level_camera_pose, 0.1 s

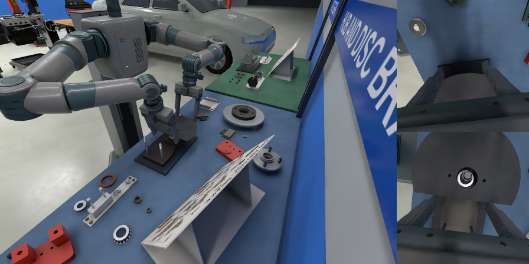R -136 516 624, 10 98 20, 88 0 -47, 110. L -53 516 776, -11 98 -17, 88 1 -48, 91. Base. Camera 607, 1 62 79, 100 -2 0
R466629406510598520588500453110 L487629444489598483588501452091 B500500500

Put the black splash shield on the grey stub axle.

R467637408511597521588500452110 L485637442488597480588500452090
